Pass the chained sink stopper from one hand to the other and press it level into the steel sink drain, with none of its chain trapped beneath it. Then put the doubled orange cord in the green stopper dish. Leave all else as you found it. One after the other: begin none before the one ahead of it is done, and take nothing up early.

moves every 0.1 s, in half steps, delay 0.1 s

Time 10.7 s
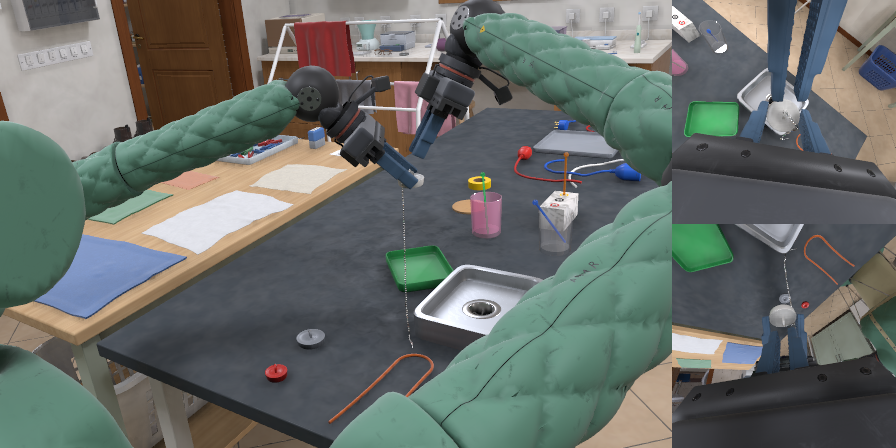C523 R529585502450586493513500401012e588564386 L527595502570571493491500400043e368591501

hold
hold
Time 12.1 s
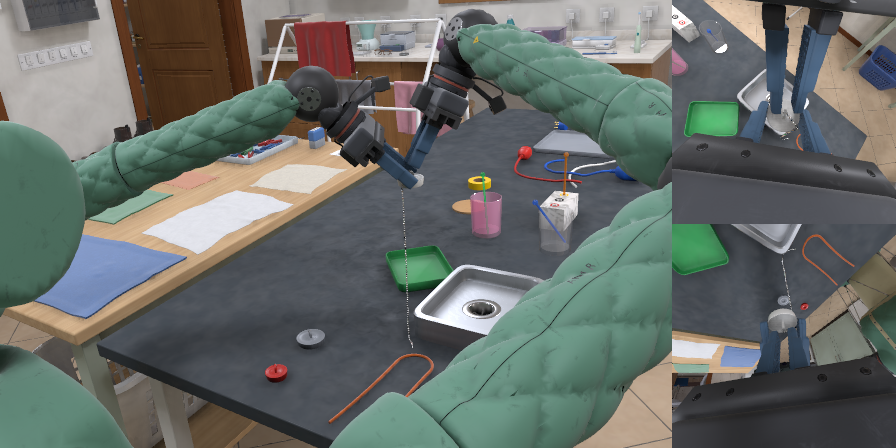C523 R526590502451587491513498401012e588566387 L527595502570571493491500400043e368591501

R488514497
R490506498
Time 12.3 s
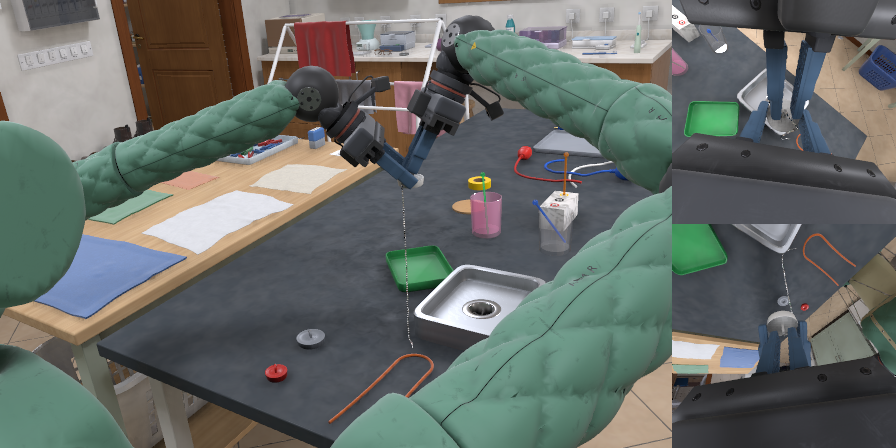C523 R525592502451587491513498401012e588567387 L527595502570571493491500400043e368591501

hold
hold
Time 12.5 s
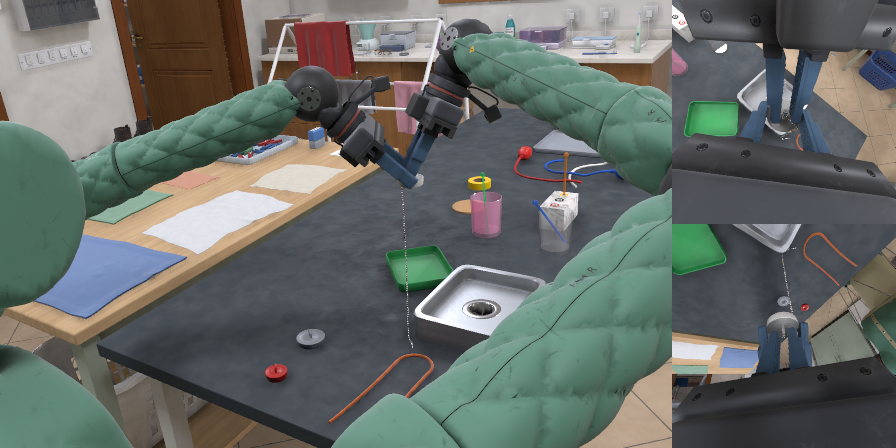C523 R525592502451587491513498401012e588567387 L527595502570571493491500400043e368591501

R499496498500500500487
hold
hold
